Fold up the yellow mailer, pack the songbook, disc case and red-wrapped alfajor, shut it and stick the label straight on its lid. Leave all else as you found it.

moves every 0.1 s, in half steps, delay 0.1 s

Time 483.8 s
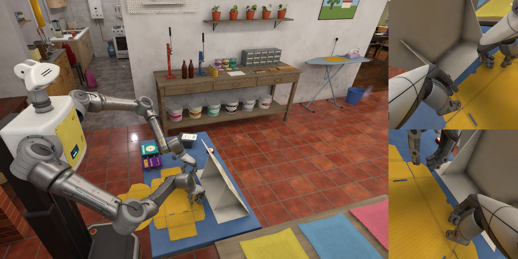C533 R500756453489598486576517563019t516533634i525568635m507568635r489569631e439678373 L490745494483598490402483499020t516467634i525431636m506432635r489431631e417657560

L507522479510522499500
L505524480508522497500
L502524486508516497500
Ri501508501 L501522492508508499500
L501516494506504499500
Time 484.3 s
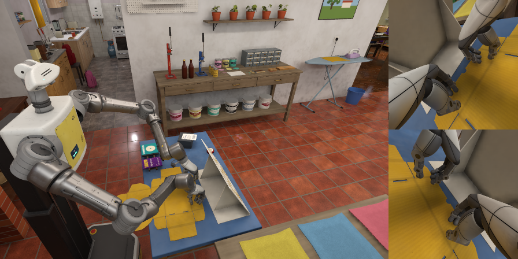C533 R500756453489598487576517563020t516533634i525568636m507568635r489569631e439678373 L492752489483598504403483517020t516467634i525431636m506432635r489431631e422659551

L499510496
Ri501508502
hold
hold
R498502498 L494480515500492500500e500482512
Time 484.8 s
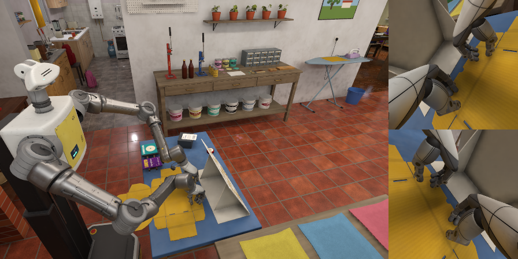C533 R500756453489598486576517563020t516533634i525569635m507568635r489569631e439678373 L492754489484598506403483518020t516467634i525431636m506432635r489431631e422660550

R498502498500502500500 L492462531500482500500
R499502496 L487468547500474500500
Ri500508502 L482486554500470500500
R499502494 L480498560500468500500
Ri500507501 L479502562500468500500
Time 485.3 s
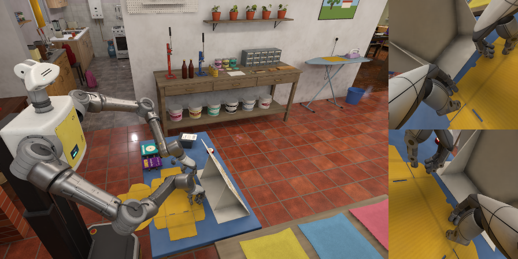C533 R500756453489599487576517563021t516533634i525570636m507568635r489569631e439678372 L488749501483599502402483495020t516467634i525431636m506432635r489431631e417658559

R499504494i500506501 L479502562500468500500e476502529
R499504492498502502500 L480504560500468502500
Ri500505501 L480502560500468500500
R499504492498502500500i500504501 L480506558500468500500
R499504490i500503501 L487518539500480500500
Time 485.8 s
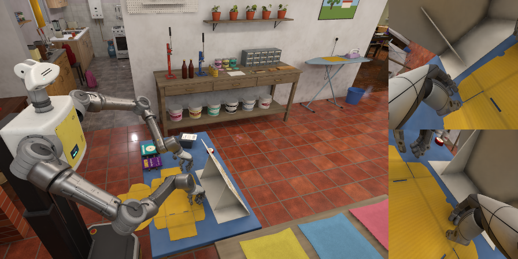C533 R500756453488598487576517562021t516533634i525571636m507568635r489569631e439677372 L484750515483599497406483470020t516467634i525431636m506432635r489431631e411658566

R499504490500502500500 L494532517
R499506490i500501500 L498530500
R497506490 L499522496
Ri499500500 L501510496e507502491
Ri499499500
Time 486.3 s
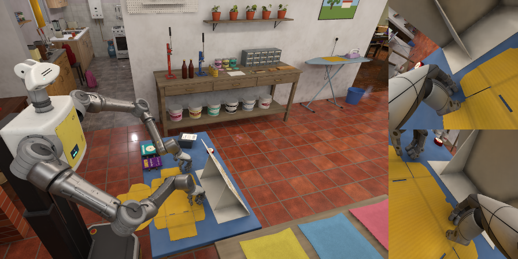C533 R500756452489599488577516562022t516533634i525572636m507568635r489569631e439678371 L483756519483598496408483464020t516467634i525431636m506432635r489431631e408662566

Ri499498500
R499504494498502502500i500498500
Ri500497500
R497504494
hold
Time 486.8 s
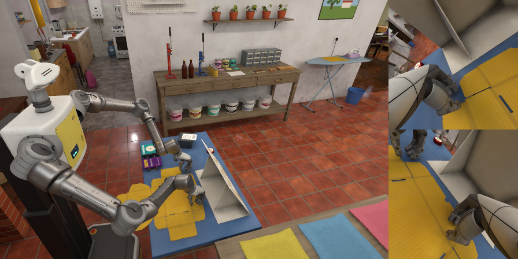C533 R500756452488599488577517562020t516533634i525570636m507568635r489569631e439678371 L483756519483598496408483464020t516467634i525431636m506432635r489431631e408662566

Ri499498499 L501498492
Ri499498499 L502498486
L504500482
Ri500499500 L502500484
L502498486
L500498486498500500500
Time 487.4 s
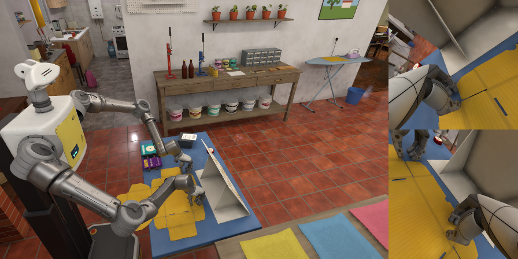C533 R500756451488598487577517561019t516533634i524567635m507568635r489569631e439678371 L484757516483598496408483464020t516467634i525431636m506432635r489431631e410663564

Ri501502501 L499494492487498494500
Ri501504501 L496490501473496490500
L495486507467494487500
Ri501505501 L495482505466494485500
Ri501505501 L496478499466494485500
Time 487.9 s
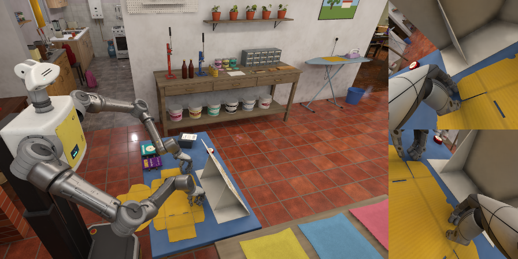C533 R500756451488598487577518561018t516533634i525566635m507568635r489569631e439678371 L484754514491597477408483464020t516467634i525431636m506432635r489431631e401665571

Ri501505501 L497476495465494487500e462508527
Ri501506501 L499472490471494490500
Ri501506502 L502468482479496491500
L504470474490500497500
Ri500506502 L506472469500506500500
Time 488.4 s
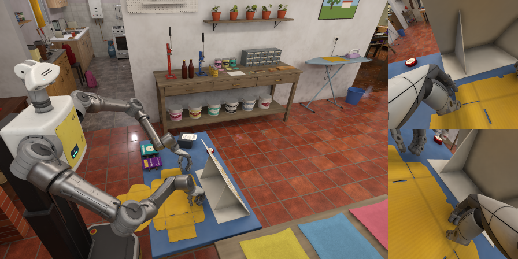C533 R500756451488598487577518561019t516533634i525567635m507568635r489569631e439678371 L484747511501589454408483465020t516467634i525431636m506432635r489431631e395666576

L508478469508512503500
L508484475512514504500
Ri501507501 L507486479514516504500
Ri501507502 L505488478514516504500
Ri501508502 L505492477514516504500
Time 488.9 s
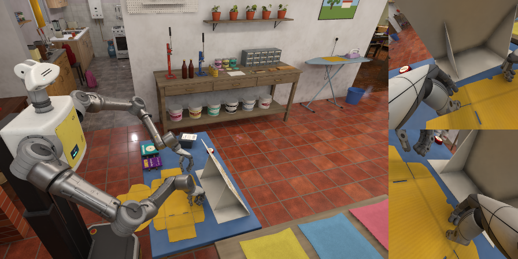C533 R500756451488598487577518561019t516533634i525567635m507568635r489569631e439678371 L486743505494592462405483474020t516467634i525431636m506432635r489431631e403661573

L505494477514516502500
L505496477516514502500e538480473
L508498475516516502500
L511502467518520502500
L510506459520526503500
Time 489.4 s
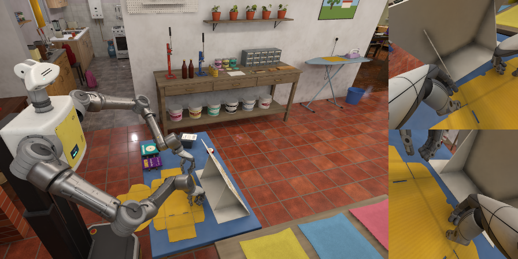C533 R500756451488598487577518561019t516533634i525568635m507568635r489569631e439678371 L488742500488596474403483484020t516467634i525431636m506432635r489431631e410657568

Ri501508501 L512508459520528503500
L509512463518528501500
L508518469516526500500
Ri501508502 L506522473512524498500
L505524478510522497500
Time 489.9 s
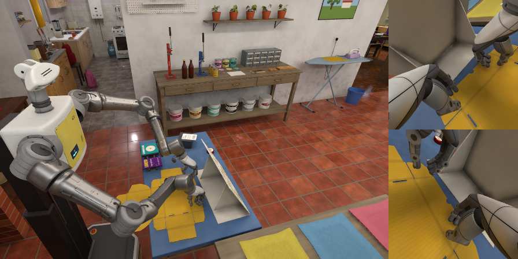C533 R500756451488598487577518561020t516533634i525569635m507568635r489569631e439678371 L491747490482598496402482507020t516467634i525431636m506432635r489431631e421655555

L504526484508522499500
Ri500508502 L504524486508516499500e516504470
L501520490506508497500
L499514494504504499500
L498510498504502499500
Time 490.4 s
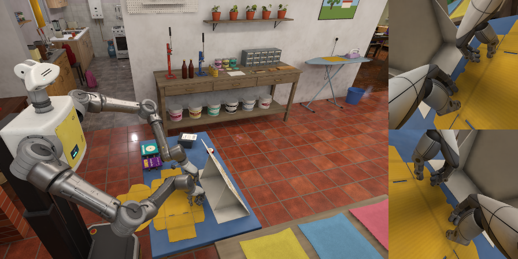C533 R500756451488598487577517562020t516533634i525569635m507568635r489569631e439678371 L492753487484598505403483520020t516467634i525431636m506432635r489431631e424657549

Ri501507502 L498504498
hold
hold
hold
R498504498500502500500 L496478516500492500500
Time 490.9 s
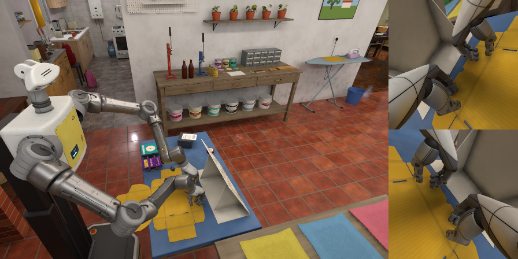C533 R500756451488598487577517561020t516533634i525569636m507568635r489569631e439678371 L492754487484598507404483520020t516467634i525431636m506432635r489431631e424658548

R498504498502502500500 L492462531500482500500
R498506498504502501500 L486468544500474500500
R498506498504502501500 L482488554500470500500e481496532
R498506498504502503500 L482500560500468502500e480502529
R498508498504500503500 L481502562500466502500e478504529
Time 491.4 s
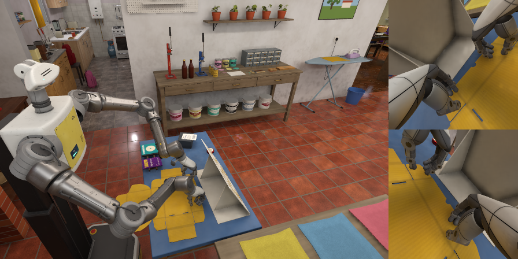C533 R500756451487599491578516561020t516533634i525568636m507568635r489569631e438678370 L489749499483598503401483497020t516467634i525431636m506432635r489431631e419655557

R498508498504500501500i501508501 L480502560500466500500e476506529
R499508496504502501500 L481502562500468500500e476504529
R499510496506502503500 L479504562500468500500e476504527
L482504556500470500500
R496510497504502503500m500501501 L487518539502480500500
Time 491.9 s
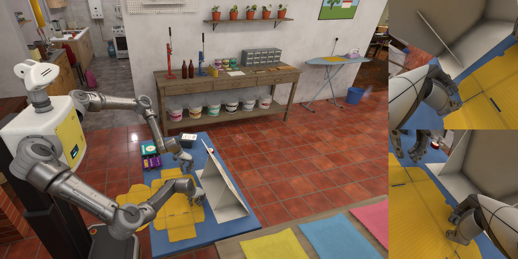C533 R500756451486599496578513561019t516533634i525568635m507568634r489569631e437679369 L484750515483599497407483468020t516467634i525431636m506432635r489431631e412656566

R496510497504502503500 L494534517
R497510495506502503500i502509502 L497532504
R497512495i502509502m500502502 L501522496
R497512495502502502500
Ri501510502
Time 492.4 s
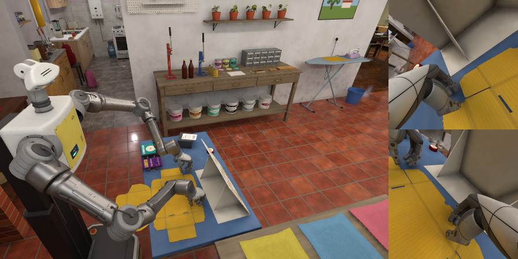C533 R501756451486599500579511561019t516533634i525568635m506567634r489569631e436680368 L483756516483598497408483465020t516467634i525431636m506432635r489431631e411660565

hold
Rm500503502
Rm500504503 L500500498
R496514497 L501500494
R496518497 L502500488
Rm500505503 L502500484
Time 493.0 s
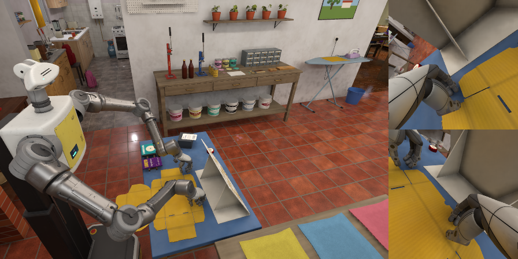C533 R501756451486599500579511561019t516533634i525568635m506567634r489569631e436680368 L483756515483598497408483465020t516467634i525431636m506432635r489431631e411661564

R495518495i501509503 L504502482
Rm501506504 L504502484
Ri501510503m501507504 L504498486496500499500
L502494488484498496500
Rm501508504 L499490492471496490500e472504530
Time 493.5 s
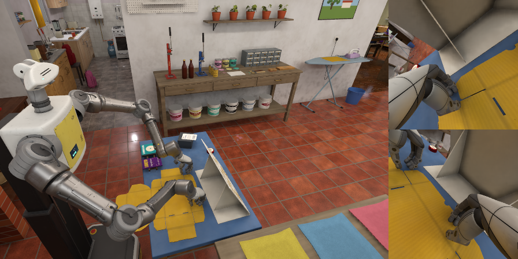C533 R501756451486599500579511561018t516533634i525568636m506566635r489569631e436680368 L484756514484598494408483465020t516467634i523431636m506432635r489431631e411662563

Rm501509504 L499484492463494487500e460506539
Ri502511502 L500480488462496485500i502500500e454512538
Rm501510504 L500478484462496485500e455516532
L501478480463496487500
Ri502512502m501511504 L501484478477498493500i503499500
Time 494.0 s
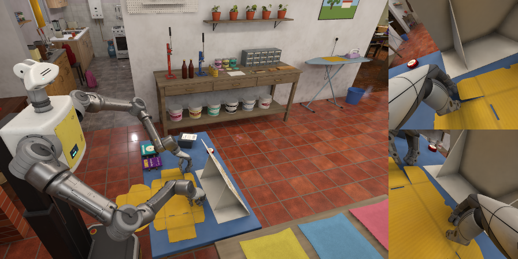C533 R501756451486599500579511560018t516533634i524568636m506566635r489569631e436680367 L484752513496594466408483464019t516467634i523432635m506432635r489431631e402663572

L501494480490502497500
Rm501511504 L501502482i504498501
Rm501512504
L499504482496502499500i503496502
L500494474490502499500
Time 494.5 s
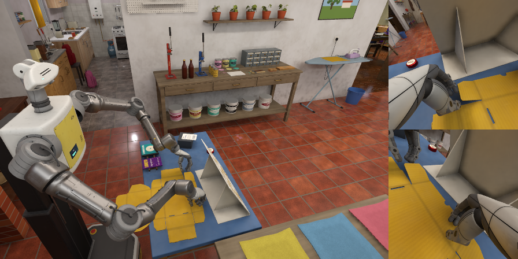C533 R501756451486599500579511560019t516533634i525568635m507567635r489569631e436680368 L485750512500592460408484464019t516467634i525434634m506432635r489431631e398665575

Ri503512502m501513504 L503482466484502496500i503495502
Rm501513505 L504478460490504499500i503494502
L504480458500508502500i502493503
Rm500513505 L506488460505514505500i502493503
L507496467511518506500i501493503
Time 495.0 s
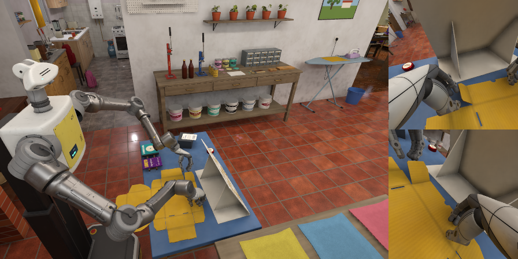C533 R501756451486599500579511560020t516533634i525570635m507568635r489569631e436680368 L486743505499590456406484468019t516467634i526434635m506432635r489431631e400662574

Ri502510502m500514505 L506500471513518506500i501492502
L504502470515516506500
L504506472515516506500i501491502e542476474
L504508474515516506500i500491502
Ri502509502 L504510474515516506500
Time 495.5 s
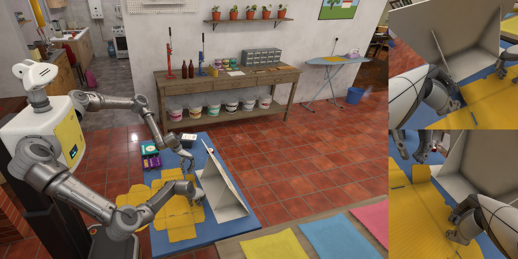C533 R501756451486599500579511560020t516533634i525570635m506568635r489569631e436680368 L488740499491594468403484480019t516467634i527433635m506432635r489431631e409656569

Rm501515505 L504514474515518506500i499491502
Ri501509502 L506516469520522505500i499493501
Ri501509502 L513506461522526503500i499499500
L512508459520528501500i499501499
Rm501516506 L511514463518528500500i499502499
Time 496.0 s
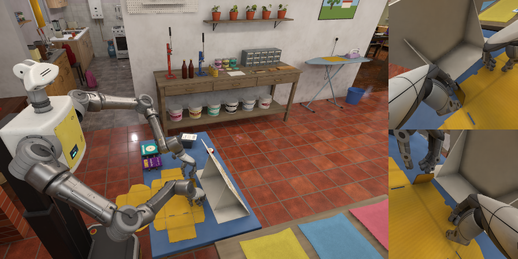C533 R501756451486599500579511560020t516533634i525569635m506568635r489569631e436680367 L490744491484598487401483498023t516467634i525425637m506432635r489431631e419653559

L508520469516526500500i500503499
Ri501508502 L510522473512524500500i500503499
L507526479510522499500i500503500
Rm501517506 L504526482508522497500i500503500e517504468
L504526486508516497500
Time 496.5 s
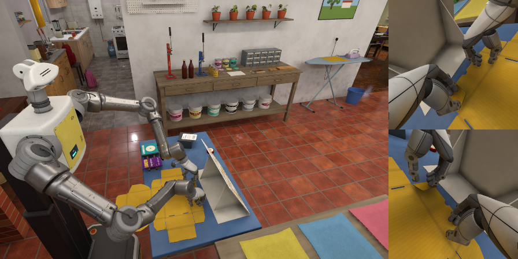C533 R501756451486599500579511560020t516533634i525569636m506568635r489569631e436680367 L492750485483598502403483518021t516467634i524430636m506432635r489431631e425653549

R496516497 L503524492504508499500
R498498486497508504500 L499522496490502497500
R502480468495516503500i501507501 L499518504479498493500i501500500
R507478448494524503500i500499499m500514504e500488470 L497514506482498496500
R507482436492530501500i499493498m500503500 L495512503492498499500
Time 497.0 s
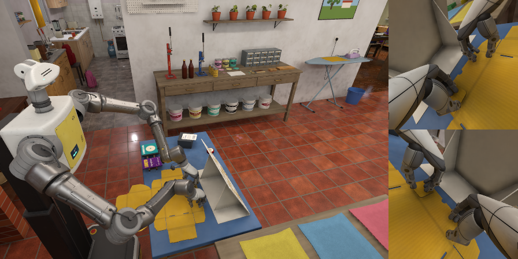C533 R501753445485599499585514552031t516533634i526576637m507584641r489569631e436679363 L493755484486599495403488522019t516468634i525433635m506432635r489431631e422658551

R508488426492534501500i499493499m499488496 L494514499
R510490425492534501500m499486495 L494516499i500497501
R512492427492532501500m499489496 Li500496501
R512494427492532501500
R512492429492532501500e495494477 L492514501i500494502
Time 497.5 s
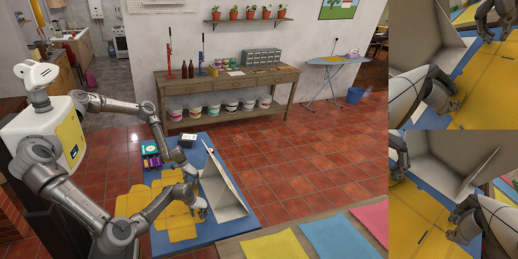C533 R504751425483599497596517523021t516532634i525569636m506570635r489569631e432679354 L493755484487599493403489521018t516467634i525435634m506432635r489431631e422660551

R509496433492530501500e497492481 Lm500499501
R506514454494518501500 Li501493502
R503532478 Li501492503m500498501
R500532498498500500500
R499520504 Li501491503
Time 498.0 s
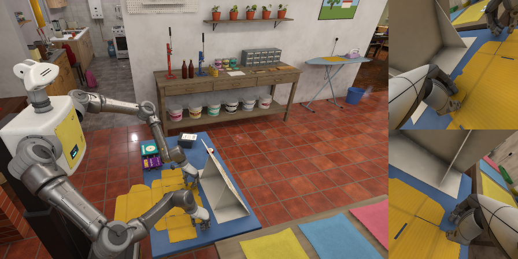C533 R506755415482598496598518508021t516532634i525569636m506569635r489569631e430680352 L493755484487599493403489521018t516467634i524435635m506432635r489431631e422660551

R497510504 Lm501498501
Li501490503
Li501489503
L492516501502500502500
Li502488502
Ri500500499 Lm500499500
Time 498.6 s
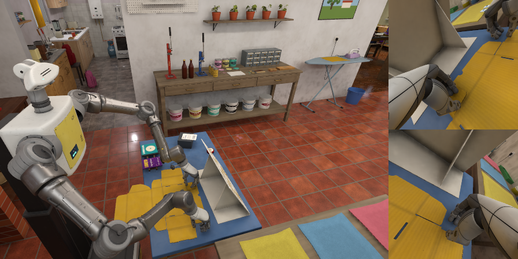C533 R506756416483598495598518508021t516532634i525569636m506569635r489569631e430681353 L493755484488599493403489521019t516467634i524434635m507431636r489431631e421660551

Li502487502
Lm499499500
R500500502 Li502487503
R502500502 Li502486504
hold
Ri500500501
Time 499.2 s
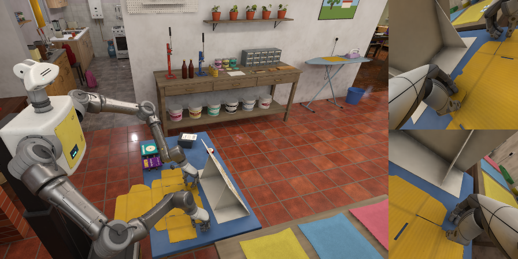C533 R506757416483598495598518508020t516533634i525568635m506569635r489569631e430681353 L493755484488599493403489521020t516467634i525433635m506430635r489431631e421660551

L494516499i502485503m500501500
hold
R500500502 Li502484503
R499502506 L494518497
R498502512i500501500 L497518495i501483503
R496502514 L495520493
R496502514 L495518493i502482503
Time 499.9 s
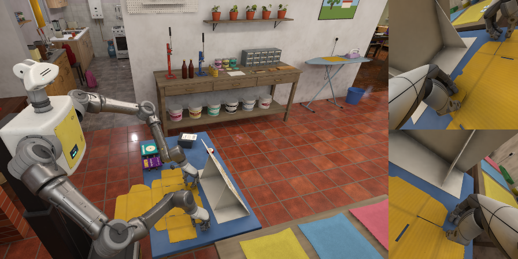C533 R506757418483598495598518508020t516533634i525568635m506569635r489569631e430681354 L493755484488599493403489521019t516467634i524434635m506431635r489431631e422660551

R496502514i500502500 Li503480503
R499500510508502501500
R498496502524504503500 L495518495i503479503
R498490500534506503500 Li503478504
R498484502538506501500i502502501 Li504477504
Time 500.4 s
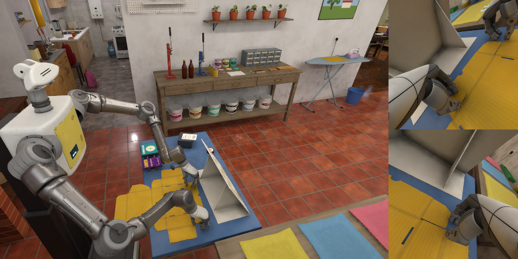C533 R505756419481598506598518507020t516533634i524568635m506569635r489569631e428682351 L493755484487599494403489521018t516467634i524435634m506432635r489431631e422660550

R497480506540506502500i502502501 Li504476504m501499501
R496476512540506504500 Li504475504m501499501
R496480516532504502500i503503501e489498478
R496490516e497498492 Li505474504m500498501
Ri503505502 Li505473504
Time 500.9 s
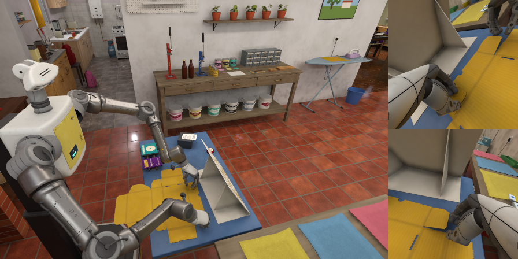C533 R505751419481592535598517507019t516533634i524566635m506569635r489569631e423682343 L493755484488599494403489521018t516467634i524435634m507432635r489431631e422660550

hold
Ri503506502 Li505472504m500498501
R494498515506498503500i503507502
R491486521514500502500i503508502
R490478529514500502500i503508502
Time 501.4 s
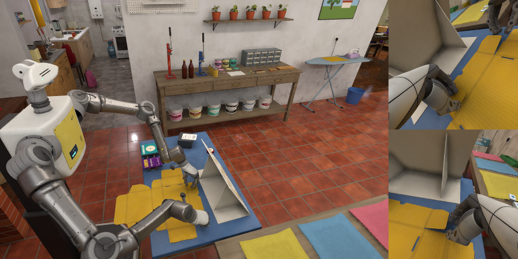C533 R505749420481591538598517507019t516533634i525566635m506569635r489569631e422682342 L493755484487599494403489521019t516467634i524434635m507431635r489431631e422660550

R489478535506494503500 Li505472503m499498501
R493482537498488502500i503508502 L495518493i505471503
R493490535490486501500i502509502 L495516495
R494496531486484500500 L495514495m500499501
R494500527486482500500i501510503 L496512497
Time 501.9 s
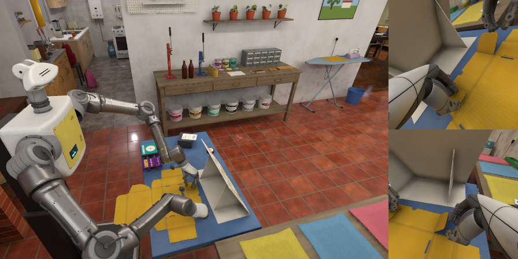C533 R504743427480590538598517512019t516533634i526566635m506569635r489569631e425680344 L493755484487599494403489521020t516467634i525433635m506430636r489431631e422660551

R494504527486482500500i501511503
R492508527484484500500 Lm500501500
R492510527484484498500i501512503
R492514525484484498500i500512503 Li504474502m500501499
R492518527482480498500i500513503
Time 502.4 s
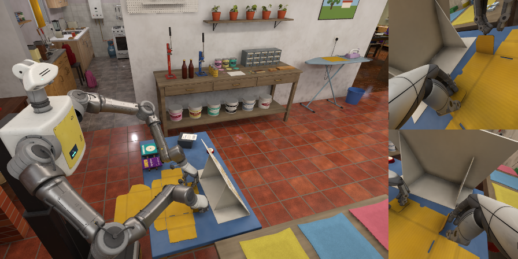C533 R503740433478595522595516526019t516533634i526566635m506569635r489569631e432676350 L492755484487599494403489521021t516467634i525430636m506431636r489431631e422660551

R489524535478476497500 Li503475502
R489530539478472497500i500514503
R492526539481472493500i500506501 Li502478502
R495516534485474492500i500500499 L496512497504500503500i502478502
R494518529487474494500i500497499 L494510497510500503500i502482502
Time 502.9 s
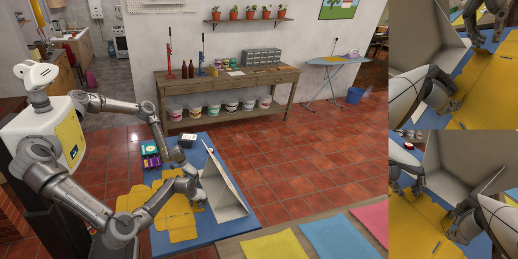C533 R501745442480598501588517544025t516533634i525579638m506569635r489569631e437675360 L493754484487599493403489522023t516467634i526426636m506431635r489431631e422659551

R496522526491476495500i500495499 L494508497514500504500i502483502
R497526522493478495500i500495499e512496530 L497506495515502506500i501485502
R498526514493482495500i500495499 L499506496513502506500i501487501
R497524510495488495500i500496499 L499504496514500504500i501489501
R495520507495494495500i500496500 L498504498512500504500i501490501
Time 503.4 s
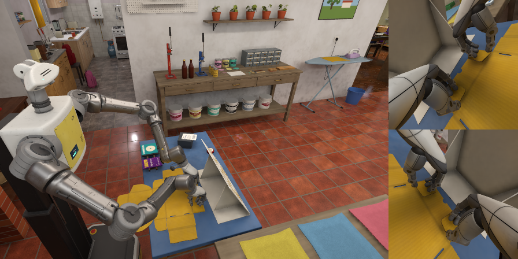C533 R501752447486598489579518559022t516533634i525571636m506569635r489569631e439675367 L493753484485599503404485522024t516468634i526424637m506431635r489431631e425656547

R497514504 Li500491501
R498508502 Li500493501
Li500494500
Li500496500
Ri500501500 Li500497500
Li500499500
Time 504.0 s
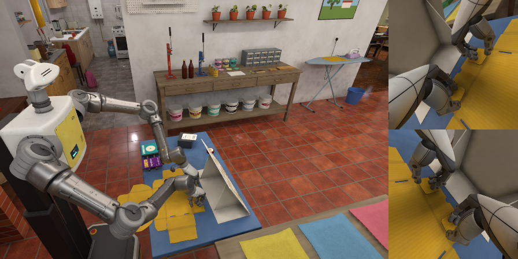C533 R501754448488598488578517560020t516533634i525567635m506569635r489569631e439676368 L493753483485599506404484521024t516468634i526425637m506431635r489431631e426656546

Li500500499
Ri500502500 Li500501500
Li500502500
Li499503500
Li499504500
Ri500503501 Li499504500
Li500504500
Li500503499
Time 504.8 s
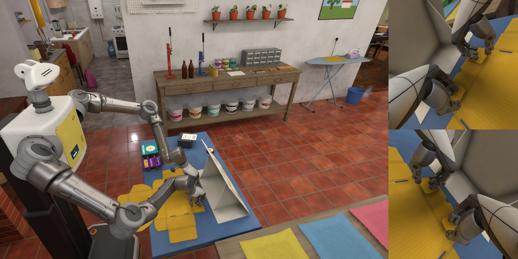C533 R501754448488598487578517560020t516533634i525567635m506569635r489569631e439676368 L493754484484599506404483521021t516468634i525430636m506431635r489431631e426656546

L496500499i500502499
Ri501504501 Li500501499
R497484494498504500500 L495480505500496500500e506482503
R498452484498512500500 L494448515500486500500
R502424474500520500500 L490422525502480500500i500499500
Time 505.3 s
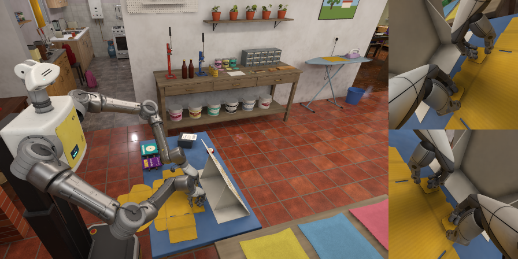C533 R501752447488598487579518558021t516533634i525570636m506569635r489569631e439675366 L492751484484599506403483519020t516468634i525433635m506431635r489431631e426652548

R501416466500524500500i500499500 L486418530502478500500
R497430449500524500500i500498500 L476430543500476500500
R494450426500526500500e492476442 L463450565500474502500e474464555
R484472411500528502500 L447472575500472502500e463474562
R467488406500528502500 L430488569500472500500
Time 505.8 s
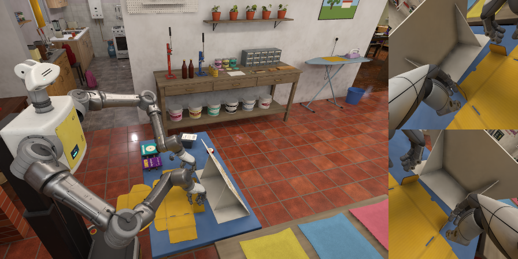C533 R500735433486599491591517539021t516533634i525569636m506569635r489569631e437669350 L486734497483599503401483497020t516468634i525432635m506431635r489431631e420642563

R443504419500522502500 L412506550500476500500
R422518439498518500500 L402520525502482502500
R412528451498516500500 L398528508502486502500e466528526
R407530459500514502500 L399532500500486502500e469534518
R407532461500512502500 L399532498500486502500e470536516
